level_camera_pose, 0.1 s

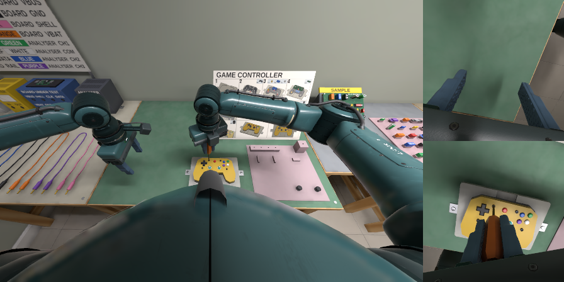R -10 419 297, -1 100 1, 90 0 43, 19. L -258 407 243, 0 100 0, -1 0 -100, 74. Base. Head 0 52. Camera 535, 0 78 62, 100 0 0
R497605324499600501590500543019 L435602311500600500499500400074 B500500500 E500500

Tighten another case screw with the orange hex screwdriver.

R497605324500600502600500495000 L436602311
